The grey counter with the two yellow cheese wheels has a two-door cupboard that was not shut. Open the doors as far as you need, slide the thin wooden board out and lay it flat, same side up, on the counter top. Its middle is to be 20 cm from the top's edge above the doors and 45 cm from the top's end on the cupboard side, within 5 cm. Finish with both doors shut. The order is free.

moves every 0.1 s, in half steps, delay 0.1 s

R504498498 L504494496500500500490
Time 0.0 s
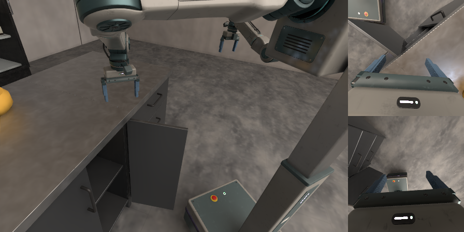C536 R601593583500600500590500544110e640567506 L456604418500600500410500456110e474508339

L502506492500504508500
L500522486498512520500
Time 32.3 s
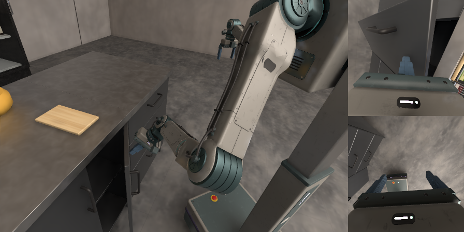C536 R601605583500600500590500544110e639579506 L463662396431572501428431505000e529583319

L426500485500504522500
L438498492500504518500
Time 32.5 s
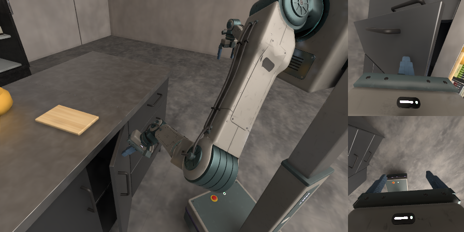C536 R601605583500600500590500544110e639579506 L455662395426567502433426506000e526582320

L448498496502504516500
L458498498502502512500
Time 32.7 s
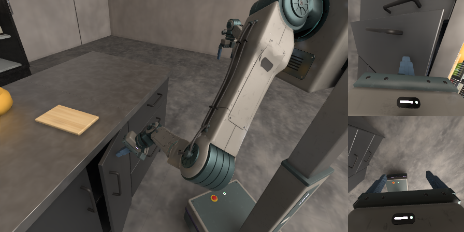C536 R601606583500600500590500544110e639579506 L450662394423564503437423506000e525583321

L464498498502502510500
L470496500500502508500
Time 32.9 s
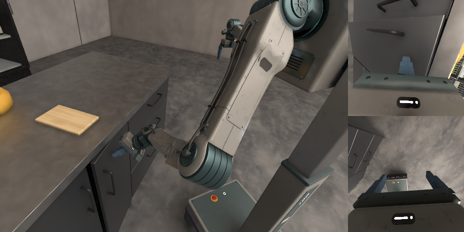C536 R601605583500600500590500544110e639579506 L447662394421561503439421506000e524583322

L474496502500502508500
L476498502500502506500
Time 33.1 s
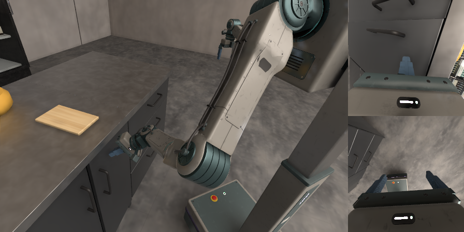C536 R601605583500600500590500544110e639579506 L444662394420559504441419507000e524583323

L480498502502502506500
L488496500
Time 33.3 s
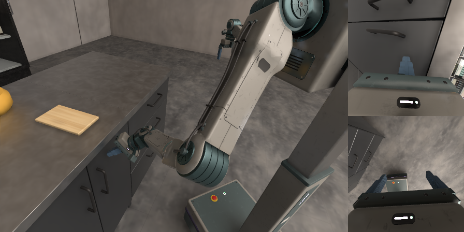C536 R601606583500600500590500544110e639579506 L442662395419558505443418507000e523584324

L496496498
hold
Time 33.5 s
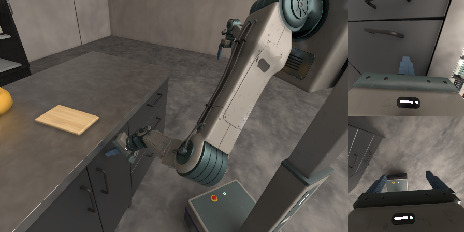C536 R601606583500600500590500544110e639579506 L441662395418557505443418507000e523584324

hold
hold
L524498494
